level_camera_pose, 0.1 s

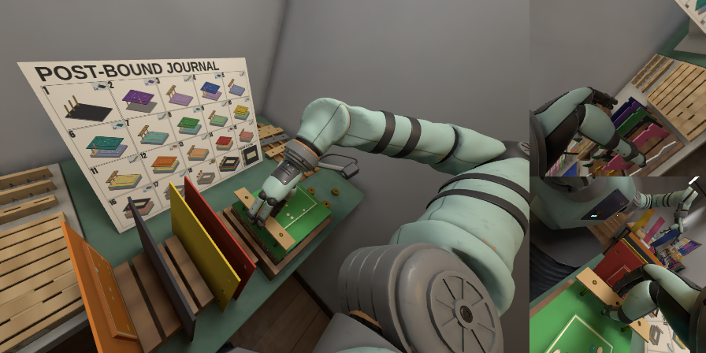R 72 299 198, -4 99 -14, -72 -13 -68, 23, tips 13 22 104, 18 58 106, 3 58 105. L -386 178 -73, 0 100 0, 68 0 -73, 81, tips 13 10 103, 18 -89 104, 3 -90 105. Base. Head -44 32. Camera 412, 16 69 71, 98 -22 0
R518575300496599486428487432023t500500500i500500500m500500500 L404545232500600500568500427081t500500500i500500500m500500500 B500500500 E500500

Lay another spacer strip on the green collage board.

R518576300496599486428487432008t502518494i500490498m500493498
